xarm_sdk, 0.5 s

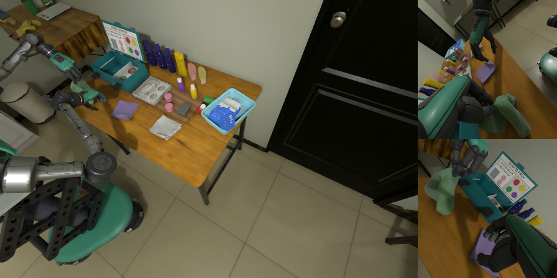R 501 -34 824, 14 5 -99, 93 34 15, 34, tips 15 22 125, 21 71 125, 4 71 125, -13 71 122, -27 73 109. L 559 168 860, 0 1 -100, -2 100 1, 0, tips 15 -40 124, 23 -52 126, 5 -50 124, -12 -47 122, -28 -49 109. Base. Camera 230 -888 1528, 42 30 -86, 48 -87 -7
right.set_servo_cartesian([501.0, -33.6, 823.7, 171.2, 0.0, 110.1])
right.set_gripper_position(298)
right.move_thumb(15.0, 22.3, 124.5)
right.move_index(20.9, 70.9, 125.4)
right.move_middle(4.0, 71.1, 125.0)
right.move_ring(-13.0, 71.5, 122.1)
right.move_little(-27.5, 73.3, 109.0)
left.set_servo_cartesian([559.1, 168.3, 860.3, 179.5, 0.0, -179.1])
left.set_gripper_position(0)
left.move_thumb(15.1, -40.3, 124.3)
left.move_index(22.5, -51.7, 126.0)
left.move_middle(4.7, -49.6, 124.3)
left.move_ring(-12.1, -46.6, 121.9)
left.move_little(-27.9, -49.0, 109.1)
base.move(0.0, 0.0, 0.0)

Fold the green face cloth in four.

right.move_thumb(15.2, 22.3, 124.2)
right.move_index(20.9, 71.3, 125.0)
right.move_middle(4.1, 71.7, 124.9)
right.move_little(-27.4, 73.3, 109.0)
left.set_servo_cartesian([556.9, 161.5, 814.9, 179.5, -0.1, -179.6])
left.move_thumb(19.6, -74.3, 106.2)
left.move_index(18.6, -30.9, 116.1)
left.move_middle(5.0, -41.2, 120.1)
